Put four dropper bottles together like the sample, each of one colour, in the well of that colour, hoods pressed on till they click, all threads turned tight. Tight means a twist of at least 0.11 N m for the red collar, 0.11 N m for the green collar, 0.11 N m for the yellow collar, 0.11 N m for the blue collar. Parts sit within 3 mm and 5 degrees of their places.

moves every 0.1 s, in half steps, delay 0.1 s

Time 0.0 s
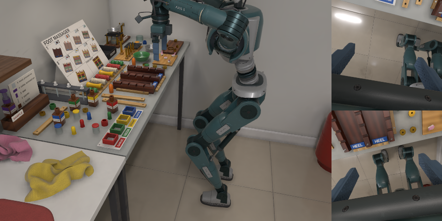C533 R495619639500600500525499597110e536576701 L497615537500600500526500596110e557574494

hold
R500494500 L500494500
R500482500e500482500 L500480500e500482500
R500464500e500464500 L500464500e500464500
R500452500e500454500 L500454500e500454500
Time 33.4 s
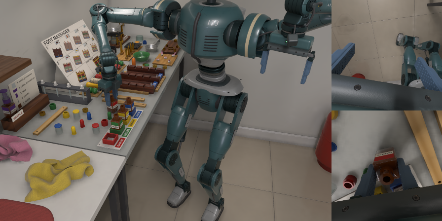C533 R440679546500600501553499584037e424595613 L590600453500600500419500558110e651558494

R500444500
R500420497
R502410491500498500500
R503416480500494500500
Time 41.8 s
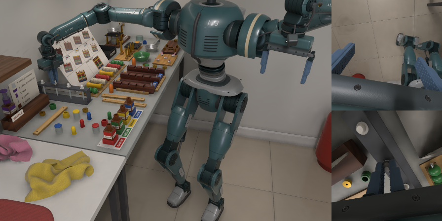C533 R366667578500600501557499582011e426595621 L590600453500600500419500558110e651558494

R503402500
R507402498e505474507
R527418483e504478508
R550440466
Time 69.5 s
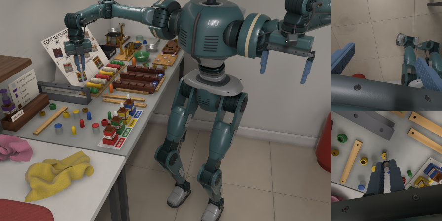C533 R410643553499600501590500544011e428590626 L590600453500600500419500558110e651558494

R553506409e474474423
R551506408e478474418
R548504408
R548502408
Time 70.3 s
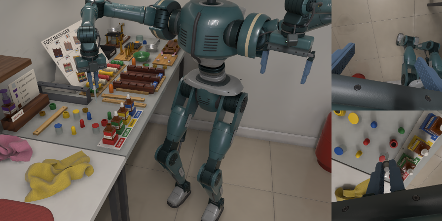C533 R432645514500600502590500544011e423581587 L590600453500600500419500558110e651558494

R548502408
R548504411
R546506417
R540508427
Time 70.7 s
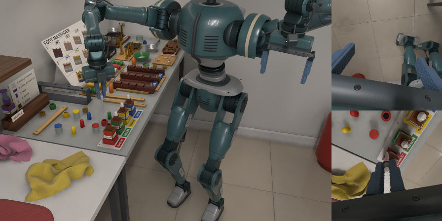C533 R443646495499600502590500544011e429580567 L590600453500600500419500558110e651558494

R525512453
R513516477
R503512493
hold
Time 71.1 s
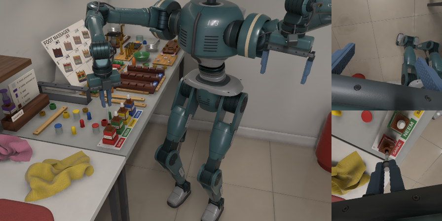C533 R446649488499600501590500544011e431582560 L590600453500600500419500558110e651558494

hold
hold
R497504500
R497512500
R499530502
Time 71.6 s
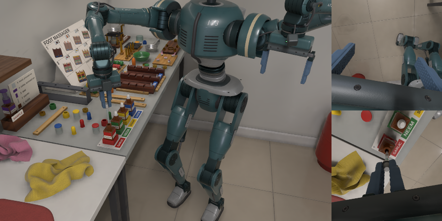C533 R446649488499600501590500544011e431582560 L590600453500600500419500558110e651558494

R500544500
R500552500
R500552500
R500552500e502518491
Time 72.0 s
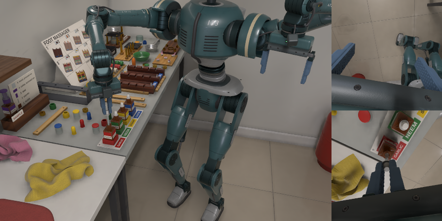C533 R446659488499600501590500544011e431587559 L590600453500600500419500558110e651558494

R500548500
R500534500
R500518500
hold
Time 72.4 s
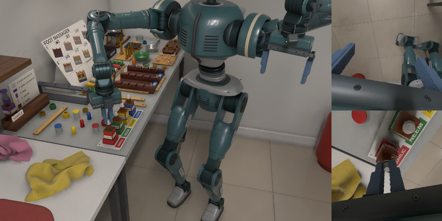C533 R446668488499600501590500544011e431590557 L590600453500600500419500558110e651558494

hold
R500500500500500500513
hold
hold
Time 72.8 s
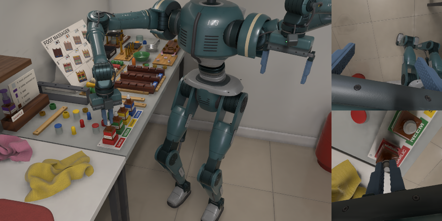C533 R446668488499600501590500544021e431590557 L590600453500600500419500558110e651558494

hold
R500498500
R500490500
R497478500
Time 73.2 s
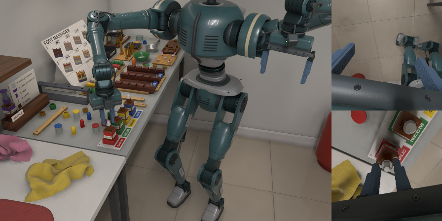C533 R446667488499600501590500544024e431590558 L590600453500600500419500558110e651558494

R486468504
R471468510500500500506
R448486520
R428510526
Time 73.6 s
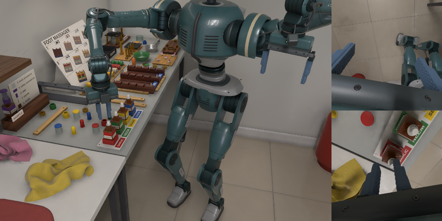C533 R440662490499600501590500544030e430588562 L590600453500600500419500558110e651558494

R414532531
R414542531
R414546531
R417546531
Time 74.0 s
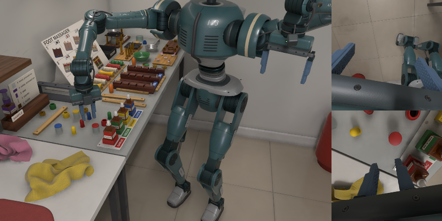C533 R421670497500600501590500544030e427593568 L590600453500600500419500558110e651558494

R423542528
R434536524
R453526517
R471516510
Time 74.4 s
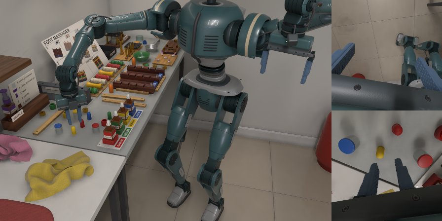C533 R407678502500600501590499544030e426598570 L590600453500600500419500558110e651558494

R488506503
hold
hold
R500514500
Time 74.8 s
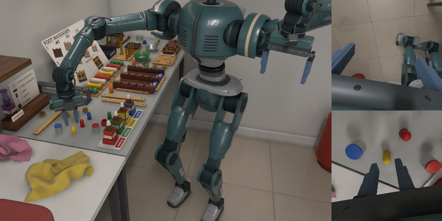C533 R406678502500600501590500544030e426599570 L590600453500600500419500558110e651558494

R500528500
R502536501
R500534500
R500534500
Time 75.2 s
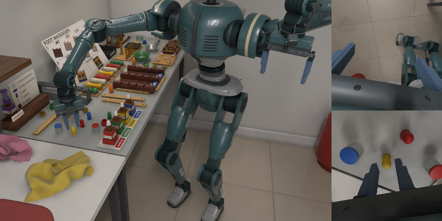C533 R406685502500600501590500544030e427602568 L590600453500600500419500558110e651558494

R500532500e505510491
R500524500
R500514500
R500506500
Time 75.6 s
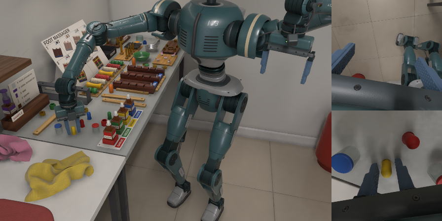C533 R406690502500600501590500544030e427604567 L590600453500600500419500558110e651558494

hold
hold
R500500500500500500483
hold
R500500500
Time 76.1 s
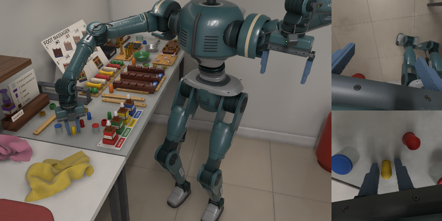C533 R406691502500600501590500544019e427605567 L590600453500600500419500558110e651558494

hold
R500498500
R500488500
R500476500
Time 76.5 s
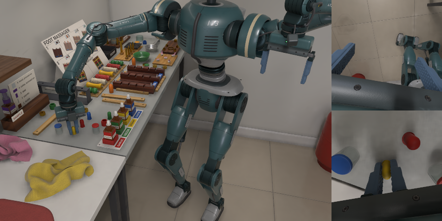C533 R406690502500600501590500544014e427604567 L590600453500600500419500558110e651559494

R500454500
R500432500
R504420501
R513422506
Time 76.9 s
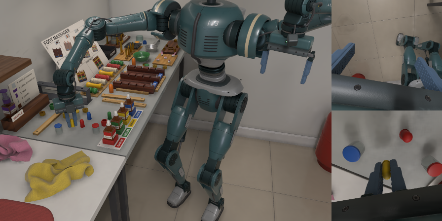C533 R406676502499600501590500544014e426597570 L590600453500600500419500558110e651559494

R539434516
R564448526
R582466532
R589480536
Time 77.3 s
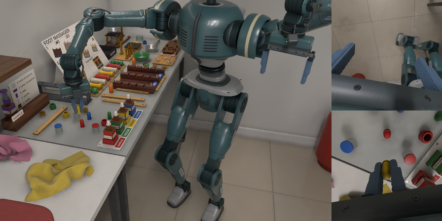C533 R418665507499600501590500544014e424590579 L590600453500600500419500558110e651559494

R594488537e496480537
R594492537e497482529
R596494536e498488522
R594496537e499492514
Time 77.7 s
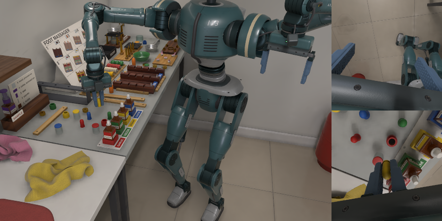C533 R438663515499600501590501544014e423587585 L590600453500600500419500558110e651558494

R585496532
R573496528
R553496520
R531498512498500499500
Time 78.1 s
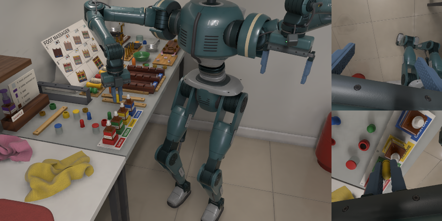C533 R454661522499600501590501544014e423586586 L590600453500600500419500558110e651558494

R513500506
hold
R502500501501500498500
R500500500
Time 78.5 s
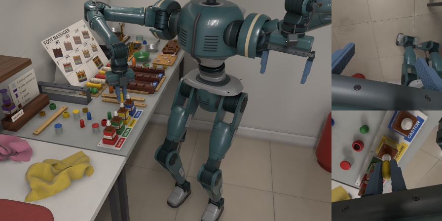C533 R456661522500600500590500544014e423586586 L590600453500600500419500558110e651558494

hold
R500502500
R501508498
R500516497
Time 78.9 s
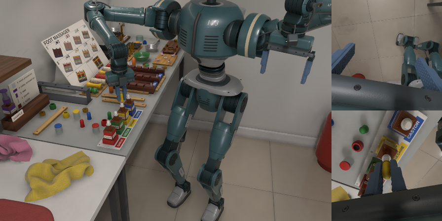C533 R456662522500600501590500544014e423586586 L590600453500600500419500558110e651558494

R500516497
R498512499
R498508499
R500506500
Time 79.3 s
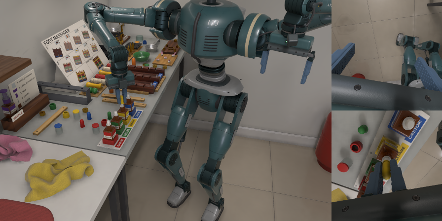C533 R455665522500600501590500544014e423587585 L590600453500600500419500558110e651558494

R500508500
R500508500
R500510500
R500510500
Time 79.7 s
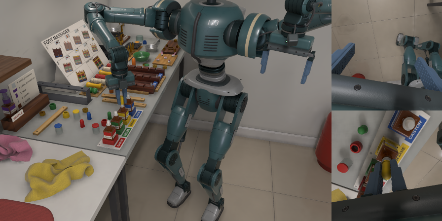C533 R456666522500600501590500544015e423588585 L590600453500600500419500558110e651558494

R500506500
R500506500
R498510499
R498510499
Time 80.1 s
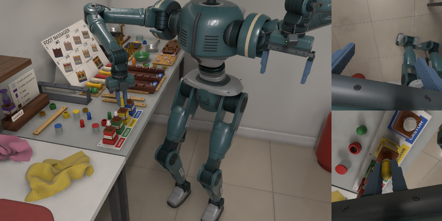C533 R455668522500600501590500544016e423589585 L590600453500600500419500558110e651558494

R500508500
hold
hold
R500500500
hold
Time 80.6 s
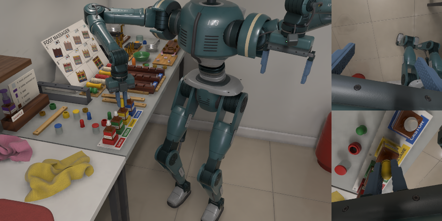C533 R455668522500600501590500544016e423589585 L590600453500600500419500558110e651558494

hold
hold
R500500500500500500514
hold
hold
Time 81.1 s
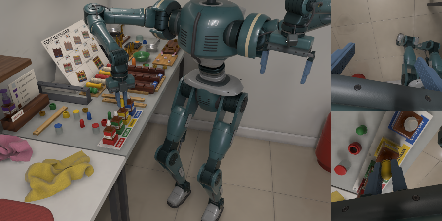C533 R456668522500600501590500544021e423589585 L590600453500600500419500558110e651558494

hold
hold
R500492500
R500482500
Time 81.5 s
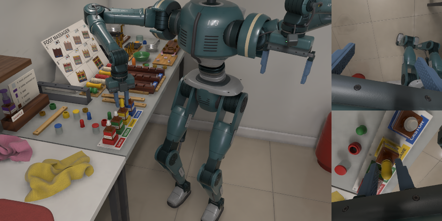C533 R456668522500600501590500544030e423589585 L590600453500600500419500558110e651558494

R498462499
R494442501
R478444505
R456460511
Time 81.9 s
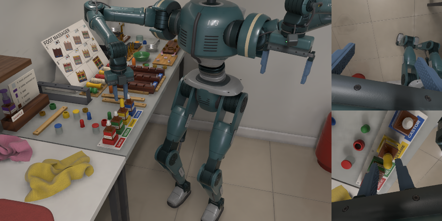C533 R453657522500600500590500544030e423585588 L590600453500600500419500558110e651558494

R429486515
R410508520
R403524522e499514543
R404534521e500512528
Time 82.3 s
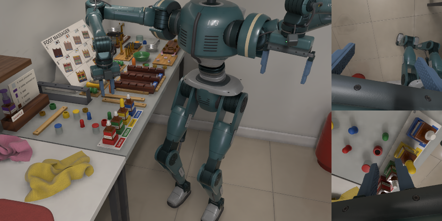C533 R436658526500600501590499544030e422587598 L590600453500600500419500558110e651558494

R410546520e500516523
R415556519e499522514
R435564514e499522502
R460568509
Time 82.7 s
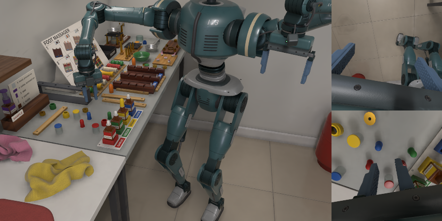C533 R418669530501600501590499544030e422591601 L590600453500600500419500558110e651558494

R482558503
R494538501
R501518498
R501506498
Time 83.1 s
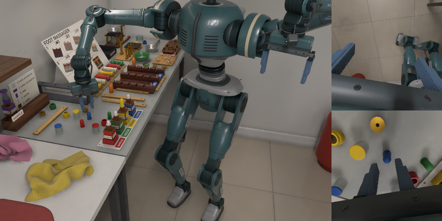C533 R416678530500600501590499544030e422594599 L590600453500600500419500558110e651558494

hold
hold
R500512500
R500526500
R502534501
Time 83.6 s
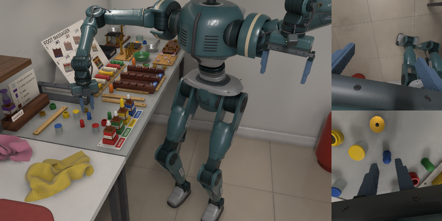C533 R416680530500600501590500544030e422595598 L590600453500600500419500558110e651558494

R502536501
R500536500
R500534500
R500524500
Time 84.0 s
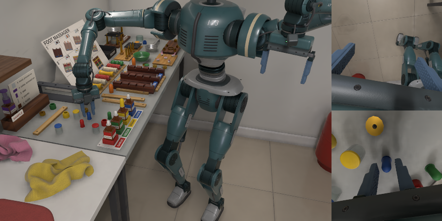C533 R416688530500600501590500544030e422598596 L590600453500600500419500558110e651558494

R499512502
R500504500
R500502500
hold
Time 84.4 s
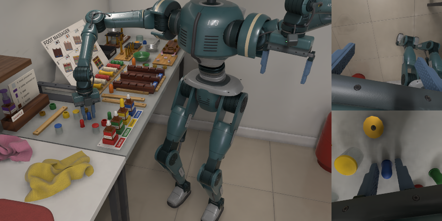C533 R416690530500600501590500544030e422599595 L590600453500600500419500558110e651558494

R500500500500500500483
hold
hold
hold
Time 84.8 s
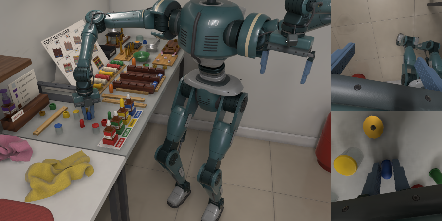C533 R416690530500600501590500544016e422599595 L590600453500600500419500558110e651558494

R500498500
R500488500
R500472500
R500448500
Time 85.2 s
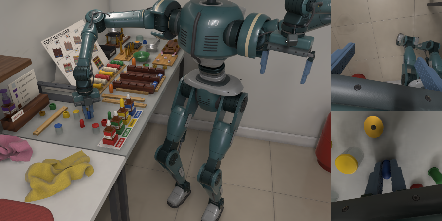C533 R416688530500600501590500544014e422598596 L590600453500600500419500558110e651558494

R500426500e501468518 Le498500499
R504414501
R515414504
R542430508
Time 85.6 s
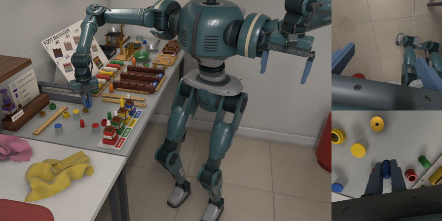C533 R417670531500600500590500544014e422592601 L590600453500600500419500558110e651558494

R568448514
R590468518
R602482520
R605492520e500492503
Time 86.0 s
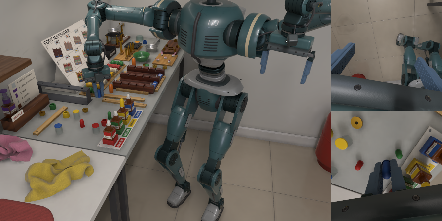C533 R435662534499600500590500544014e423590606 L590600453500600500419500558110e651558494

R603496521e500490490
R596498521
R583498518
R560498512
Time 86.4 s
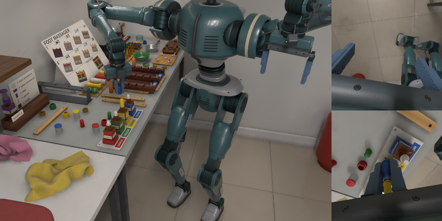C533 R456661539499600500590501544014e422588603 L590600453500600500419500558110e651559494

R538500507
R517500504
hold
hold
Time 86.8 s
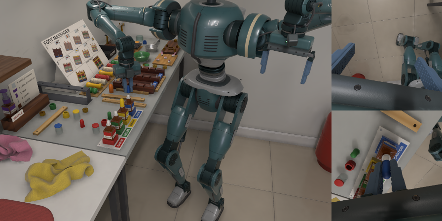C533 R461661540500600501590500544014e422588601 L590600453500600500419500558110e651558494

hold
R498508499
R498516496
R500518497
R500512500
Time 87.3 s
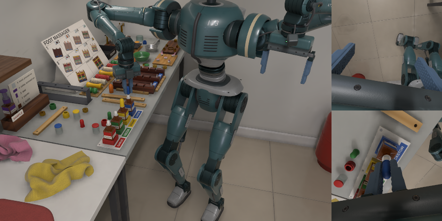C533 R460663539500600500590500544014e422589601 L590600453500600500419500558110e651559494

R499508502
R500506500
R500506500
R500508500
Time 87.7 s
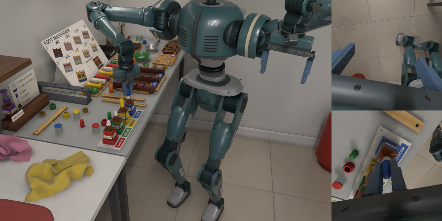C533 R460665539500600500590500544015e422590600 L590600453500600500419500558110e651558494

hold
R500508500
R500506500
R500506500
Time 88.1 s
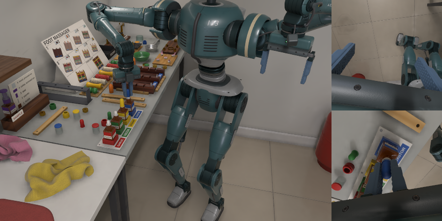C533 R460666540500600501590500544016e422590600 L590600453500600500419500558110e651559494

R500510500
R500512500
R500508500500500500497
hold
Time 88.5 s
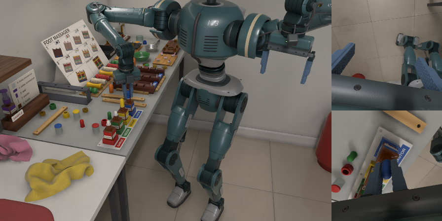C533 R460668540500600500590500544016e422591600 L590600453500600500419500558110e651558494

hold
hold
hold
R500500500
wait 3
R500500500500500500514
hold
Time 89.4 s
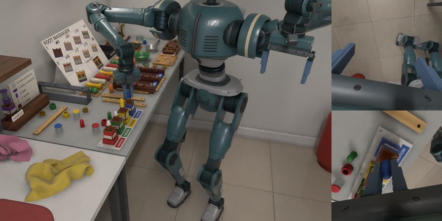C533 R460668540500600501590500544016e422591600 L590600453500600500419500558110e651559494

hold
hold
R500496500
R500488500
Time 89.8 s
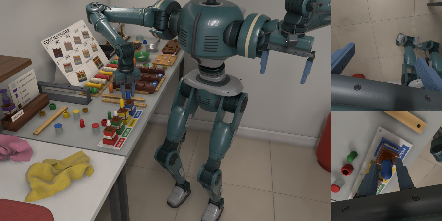C533 R460668540500600501590500544030e422591600 L590600453500600500419500558110e651559494

R500472500
R498450499
R493442497
R476452491
